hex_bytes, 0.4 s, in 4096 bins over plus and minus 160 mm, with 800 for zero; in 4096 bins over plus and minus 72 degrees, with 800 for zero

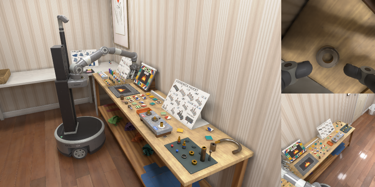R -93 776 2437, 0 100 0, -46 0 -89, 52, tips 0 -39 161, 30 125 157, 0 36 163, -30 124 157. Base. Camera 822, -1 39 92, 100 1 0

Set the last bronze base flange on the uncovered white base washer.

8008029A6800800800A8E800800800800800800800800800800800800800800800
